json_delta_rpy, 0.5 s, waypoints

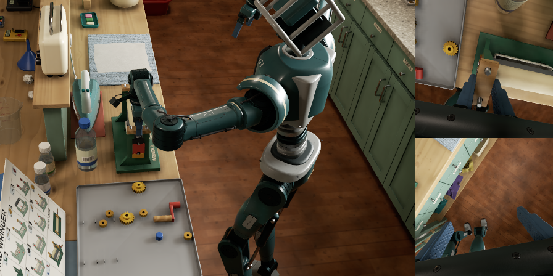R 357 -288 1193, 26 1 -96, 0 -100 -1, 110. L 428 316 1047, 0 1 -100, 65 -76 0, 27. Base. Camera -415 1521 2286, 33 -68 -65, -86 -50 9

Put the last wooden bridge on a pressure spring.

{"right": {"position": {"x": 0.1, "y": 0.0, "z": 0.2}}, "left": {"position": {"x": 0.1, "y": 0.0, "z": 0.1}, "rotation": {"roll": 0.0, "pitch": -0.1, "yaw": 0.0}, "grip": 0.35}, "base": {"forward": -0.2, "left": -0.1, "turn_left": 0.0}}
